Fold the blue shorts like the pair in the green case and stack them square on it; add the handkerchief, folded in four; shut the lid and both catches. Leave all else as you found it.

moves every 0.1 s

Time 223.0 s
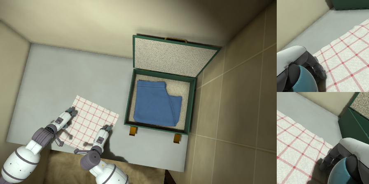C581 R443828231500600501541499591050t522523653i530593654m506594655e513794124 L389828256501600501459501409050t521478654i530407654m506407655e312762138

R500502500500500500500t499498500
R500503500 L500504500500500500500
R500504500499500500500 L500504500499500501500
hold
Rm500499500 Lt501499500
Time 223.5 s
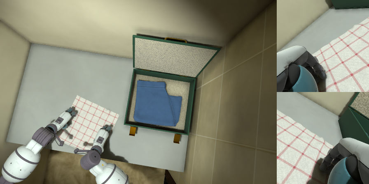C581 R443828231500600500541500591050t521522653i530593654m506593654e513794124 L389829256500600500459499409050t522477654i530407654m506407655e312762139

L500504500500500500500
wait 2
Rt500503500i500497500m500497500 Lt500496500i500503500m500504500
Rt500504500i500496500m500496500 Lt500494500i500504500m500505500
Rt500505500i500495500m500496500 Li500504500m500505500
Ri500495500m500496500 Lt500494500i500504500m500505500
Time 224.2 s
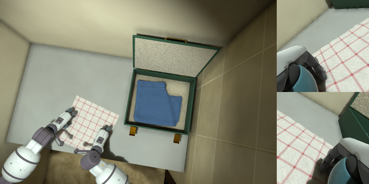C581 R443828230500600500541500591047t521524653i530591654m506590654e513794124 L389829255499600499459499409044t521475654i530410654m506411655e312762139

Rt500505500i500495500m500496500 Lt500494500i500504500m500505500
Rt500505500i500495500m500496500 L500503501i500504500m500505500
Rt500505500i500495500m500496500 Lt500494499i500504500m500505500
R501503501t500505500i500495500m500496500 Lt500494499i500504500m500505500
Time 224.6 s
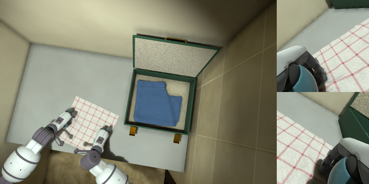C581 R443828231500600500541500591038t521527653i530586655m506584654e513794124 L389829255499600499459499409033t521470654i530416654m506418655e312762139

Rt500506500i500495500m500496501 L500504500t500494500i500504500m500505500
Rt500506500i500494500m500496501 Li500504500m500505500
Rt500506500i500494500m500495500 Lt500496500i500504500m500505500
R500504501t500507500i500494500m500494500 Lt500494500i500504500m500505500
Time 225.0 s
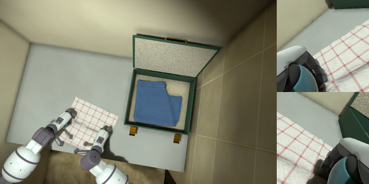C581 R443828230500600500541500591027t521531654i529579655m506579655e513794124 L389828255500600500459499409023t521466654i530421654m506424655e312762139

Rt500507500i500494500m500494500 L500504501t500494500i500504501m500505500
R501504501t500508499i500494500m500494500 Lt500494500i500504501m500505500
Rt500509499i500494500m500494500 Lt500493500i500506500m500505500
Rt500509499i500494500m500494500 Lt500493499i500507499m500506499
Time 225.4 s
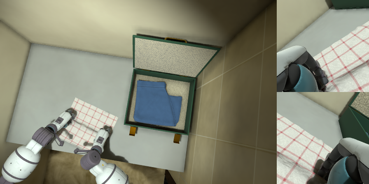C581 R443828231499600500541500591013t521538654i529572655m506571655e513794124 L389828256500600500459500409011t521460654i530426655m506430655e312762139

Ri500493500m500494500 Lt501493499i500507499m500506499
R500503500t500505500i500493500m500494500 Lt501493499i500506500m500505500
Rt500505500i500493499m500494499 Li500505500m500504500
R500504500t500505500i500494499m500495500 Lt500494500i500506500m500504500
